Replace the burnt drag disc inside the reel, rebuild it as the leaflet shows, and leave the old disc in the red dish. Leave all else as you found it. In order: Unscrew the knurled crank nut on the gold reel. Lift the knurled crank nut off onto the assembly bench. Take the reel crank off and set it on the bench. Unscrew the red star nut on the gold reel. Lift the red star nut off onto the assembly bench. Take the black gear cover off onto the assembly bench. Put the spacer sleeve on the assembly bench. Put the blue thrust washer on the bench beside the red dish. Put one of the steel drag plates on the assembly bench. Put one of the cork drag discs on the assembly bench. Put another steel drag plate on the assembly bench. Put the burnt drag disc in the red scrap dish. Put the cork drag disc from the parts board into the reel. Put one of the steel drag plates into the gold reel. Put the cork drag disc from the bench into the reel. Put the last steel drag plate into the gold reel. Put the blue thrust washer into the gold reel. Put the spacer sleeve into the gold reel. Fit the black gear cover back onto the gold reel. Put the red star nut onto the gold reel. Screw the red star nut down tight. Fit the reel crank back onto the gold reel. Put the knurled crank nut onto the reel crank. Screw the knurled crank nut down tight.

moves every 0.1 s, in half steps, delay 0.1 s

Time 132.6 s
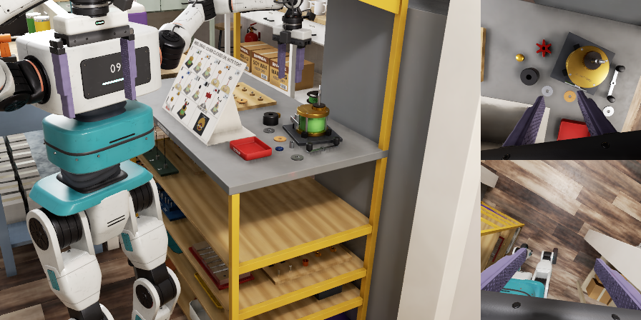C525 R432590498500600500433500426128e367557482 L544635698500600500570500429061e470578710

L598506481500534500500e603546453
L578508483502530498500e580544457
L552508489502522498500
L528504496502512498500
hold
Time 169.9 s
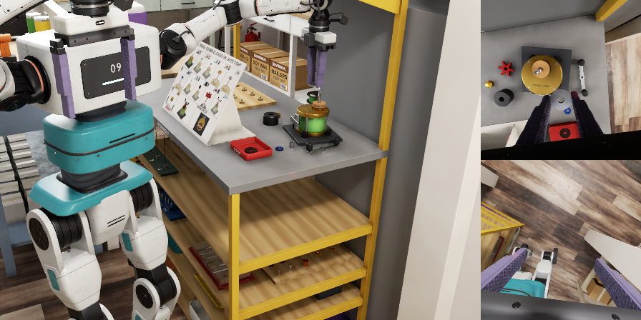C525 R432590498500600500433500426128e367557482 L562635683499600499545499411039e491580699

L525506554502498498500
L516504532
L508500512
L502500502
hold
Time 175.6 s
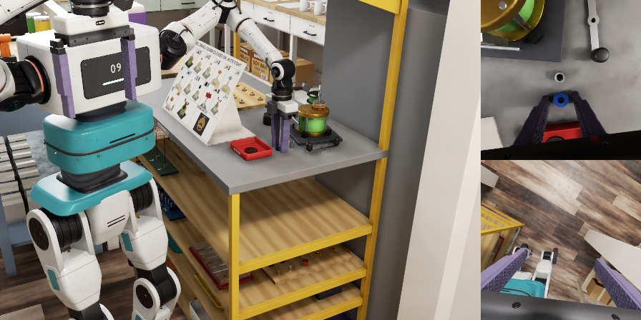C525 R432590498500600500433500426128e367557482 L532685661500600500545500411044e484577703

L500500500500500500460
L500500500500500500460
L500500500500500500469
L500498500
L500482500
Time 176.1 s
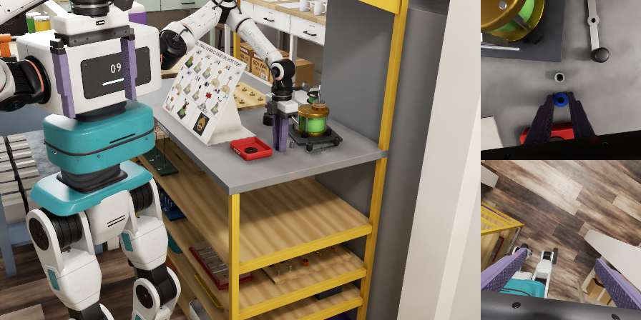C525 R432590498500600500433500426128e367557482 L532685661500600500545500411026e484577703

L500458500
L500430500e472484510
L502410500e468484512
L516406514
L534412532
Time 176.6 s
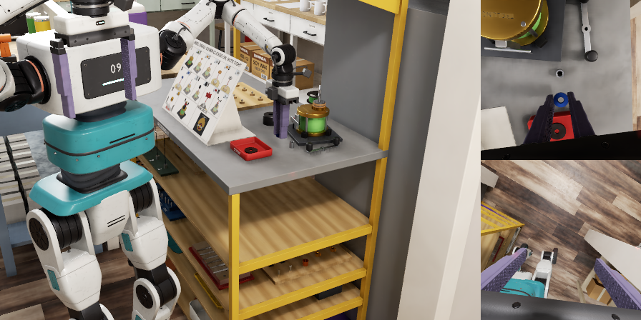C525 R432590498500600500433500426128e367557482 L532667662501600500545500411026e476572705

L542412538
L540406536
L540408534
L544414538
L555436549
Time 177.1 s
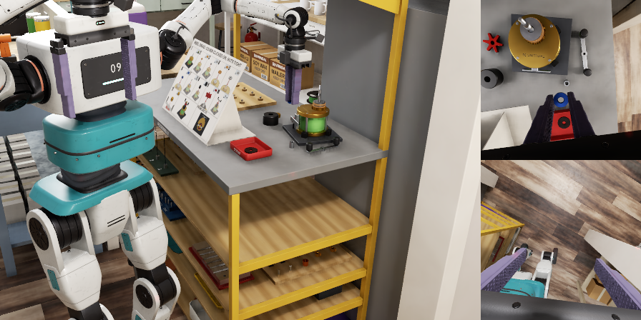C525 R432590498500600500433500426128e367557482 L543642672500600499545499411026e476571705

L569464563
L577488569
L579502569
L565508559
L546508545
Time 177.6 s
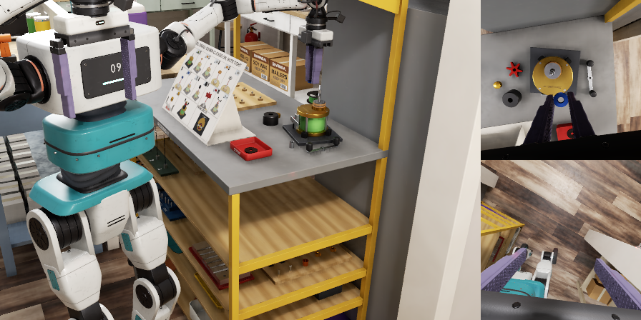C525 R432590498500600500433500426128e367557482 L561634687499600498545499411026e488577700

L526506524
L510504508
hold
hold
L502510500
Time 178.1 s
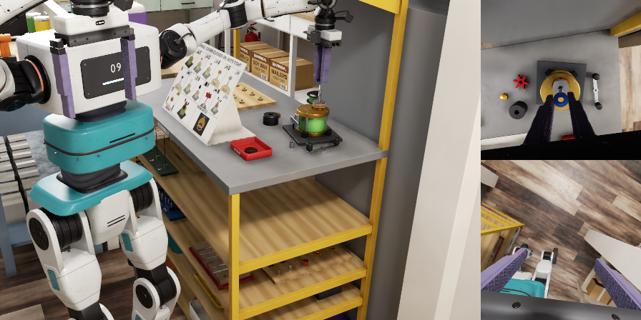C525 R432590498500600500433500426128e367557482 L567636693500600500545500411026e493581698

L502520500
L500528500
L500530500
L500534500
L500538502
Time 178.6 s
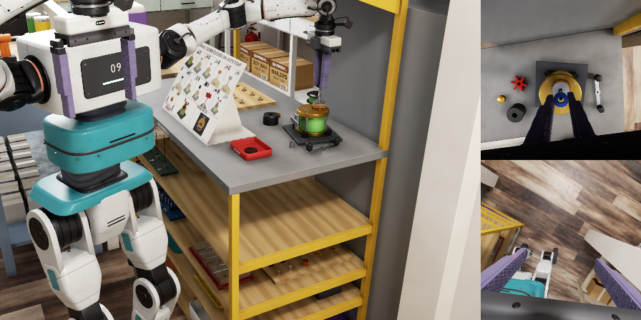C525 R432590498500600500433500426128e367557482 L567642693500600500545500411026e493582698

L500542502
L500542500
L500534500
L500524500500500500518
L500512500
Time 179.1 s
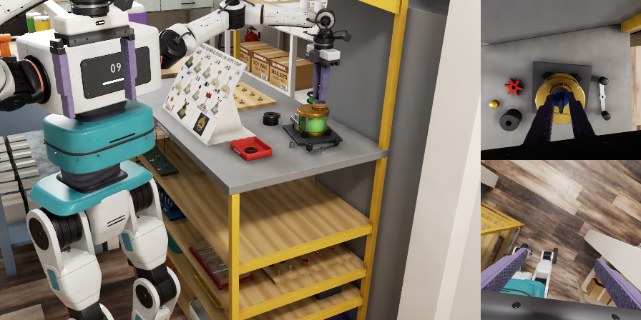C525 R432590498500600500433500426128e367557482 L567652693500600500545500411026e492582699

hold
hold
hold
hold
L500496500
L500480500
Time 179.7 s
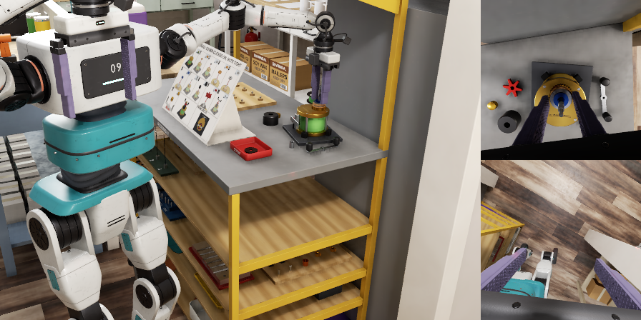C525 R432590498500600500433500426128e367557482 L567654693500600500545500411044e492582699

L500460500
L500438500e500504500
L500426500e508506496
L500440500
L500460500
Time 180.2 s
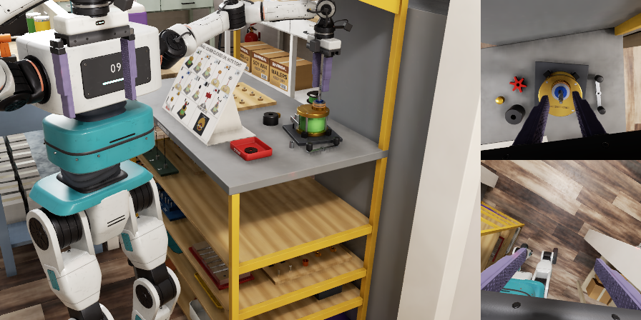C525 R432590498500600500433500426128e367557482 L567641693500600500545500411044e493582698

L500474498
L496482494500500500488
L474490468
L447498439
L433510427
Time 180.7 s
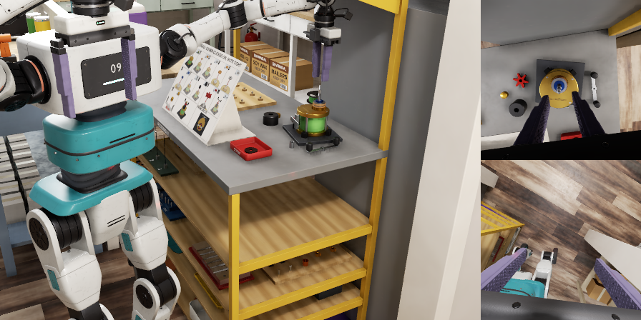C525 R432590498500600500433500426128e367557482 L565633690500600500545500411032e491580699

L433524427
L445548437
L457572452
L466588464
L474594470
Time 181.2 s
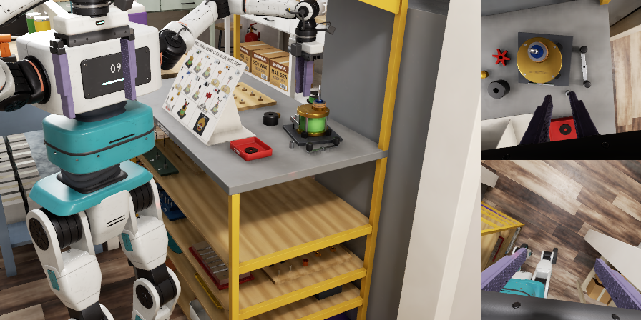C525 R432590498500600500433500426128e367557482 L548646672501600501545500411032e480574704

L478596474
L478592476
L482570482
L488546488
L494522494
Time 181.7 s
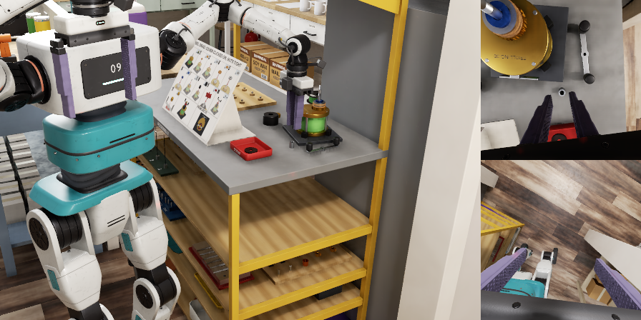C525 R432590498500600500433500426128e367557482 L543668666500600500545500411032e483576703

L498506498
L500500500
hold
L502502500
L502518500
L500538500
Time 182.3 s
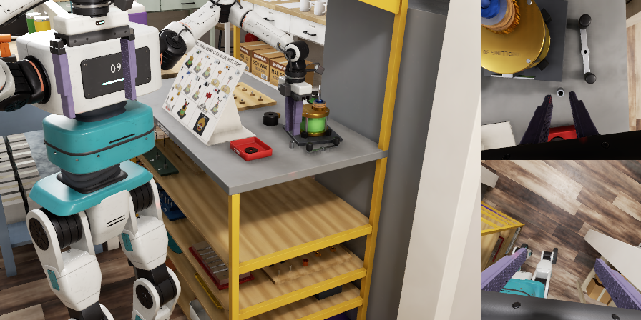C525 R432590498500600500433500426128e367557482 L542672665500600500545500411032e483576703

L500548500
L500548502
L500538502
L500522500
L500510500
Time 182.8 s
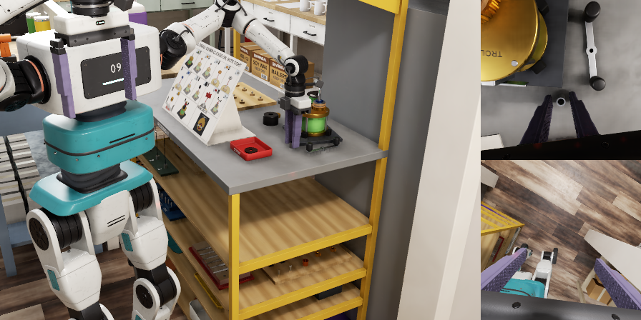C525 R432590498500600500433500426128e367557482 L542683665500600500545500411032e487580702

hold
hold
L500500500500500500468
hold
hold
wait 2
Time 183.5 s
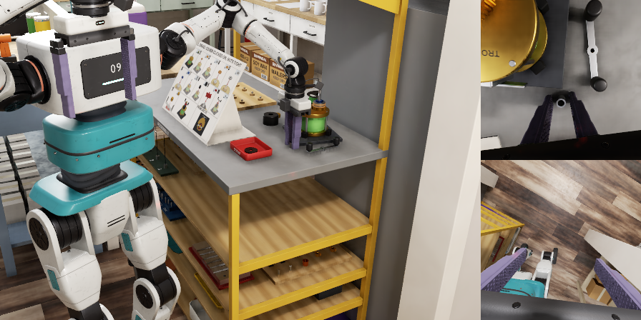C525 R432590498500600500433500426128e367557482 L542684665500600500546500411020e487580702

hold
L500496498
L500480498
L500458500
L500432502e478486510
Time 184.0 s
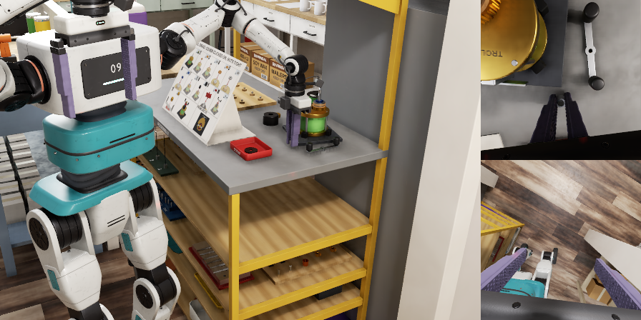C525 R432590498500600500433500426128e367557482 L542681665500600500545500411015e487579702

L502410502e474486512
L508404510
L516406518
L518406520
L518404520
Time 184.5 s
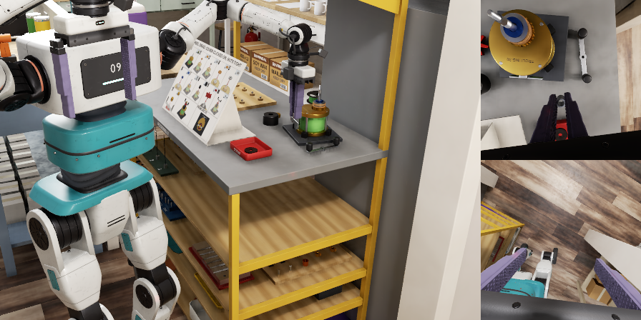C525 R432590498500600500433500426128e367557482 L545656668500600500545500411015e480575704

L522406524
L530416532
L543444548
L557474565
L565494573
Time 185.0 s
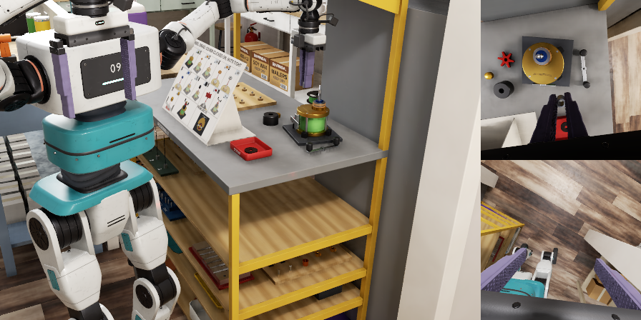C525 R432590497500600500433500426128e367557482 L554634678500600499545499411015e482574703

L565504573
L551506557
L534506538e532530484
L518504520
hold
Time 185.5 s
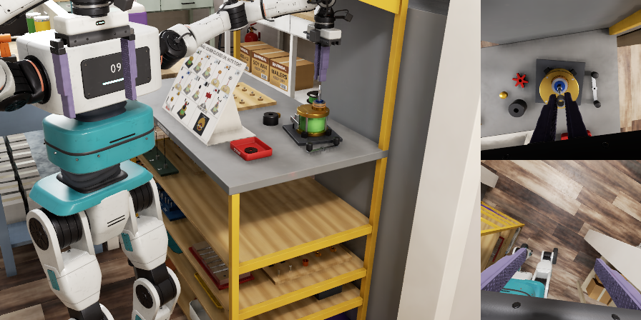C525 R432590498500600500433500426128e367557482 L567635693500600499545500411015e494583698

hold
hold
L502510502
L502520502
L500526500
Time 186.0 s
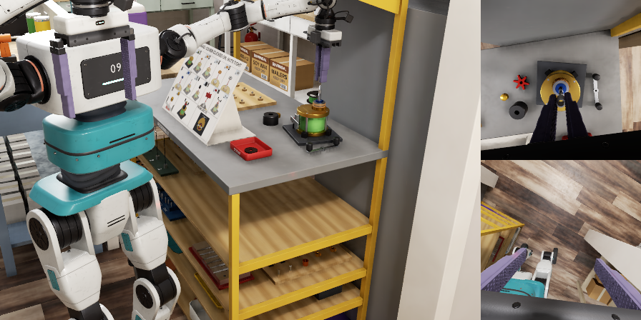C525 R432590498500600500433500426128e367557482 L567636693500600500545500411015e494583698

L500528500
L500532500
L500534500
L500540500
L500542500
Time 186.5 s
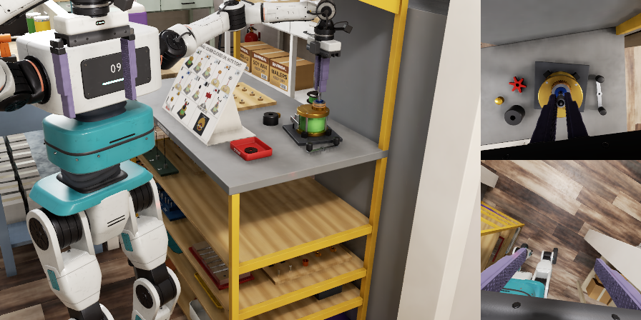C525 R432590498500600500433500426128e367557482 L567647693500600500546500411015e492583699

L500534500
L500522500500500500517
L500512500
L500504500
hold
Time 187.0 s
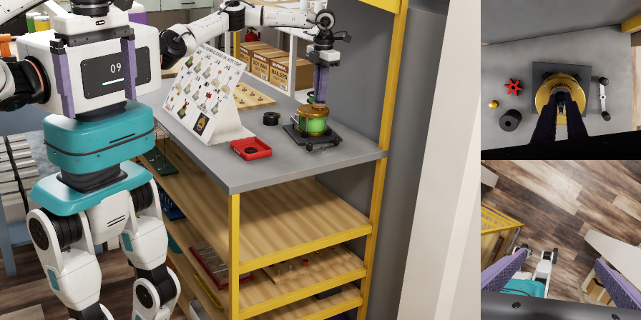C525 R432590498500600500433500426128e367557482 L567652693500600500546500411021e492583699

hold
hold
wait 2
L500480500
L500456500
L500438500
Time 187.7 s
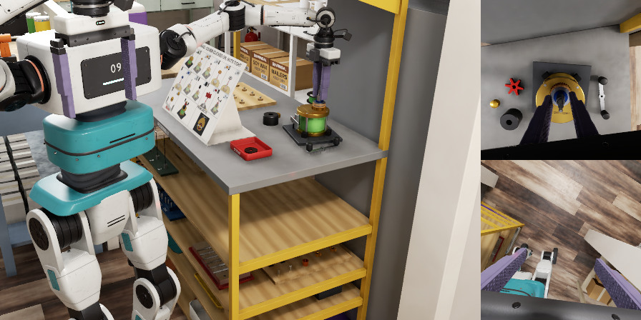C525 R432590498500600500433500426128e367557482 L567649693500600500545500411032e492583699

L500432500
L500444500
L500462500
L500478500
L496488504500498500500
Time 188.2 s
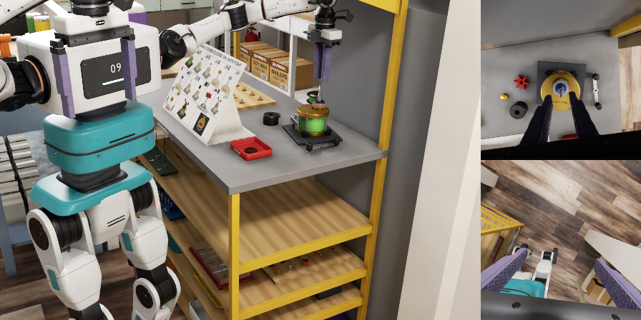C525 R432590498500600500433500426128e367557482 L567634694500600500545500411032e494583697

L476494518500494500500
L452498533500488500500
L436502543500484500540
L425512551500478500540
L421526555500470500540
